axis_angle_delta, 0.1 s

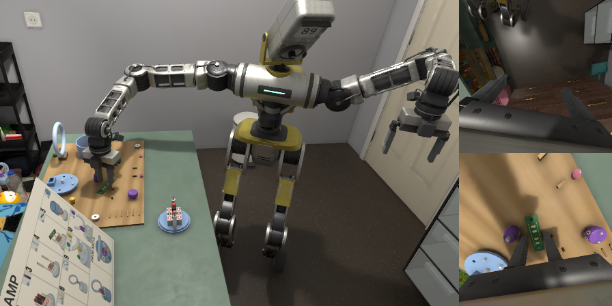R 408 -516 38, 0 0 -100, 5 100 0, 32. L 357 401 333, 0 0 -100, 0 100 0, 110. Base. Camera 1208 40 798, -82 -13 -56, -22 97 9

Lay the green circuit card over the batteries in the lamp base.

right position: 0.0 0.0 -0.6
base: 0.0 0.0 0.0
